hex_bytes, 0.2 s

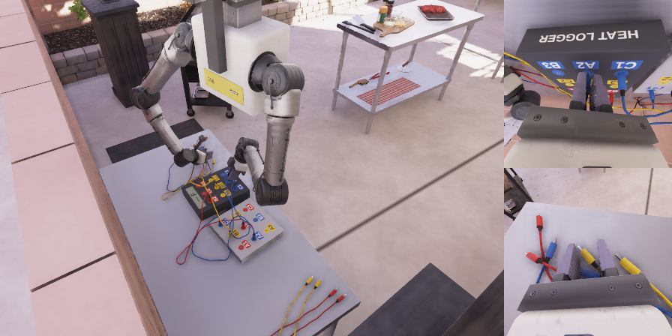R -250 1140 1329, 52 46 72, 81 0 -59, 31. L -110 1080 1099, -44 89 -13, 28 0 -96, 11. Base. Camera 1163, -1 68 73, 100 2 0

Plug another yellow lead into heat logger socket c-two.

7EE7F3809800800800AA6800800800800800800FFE800800800
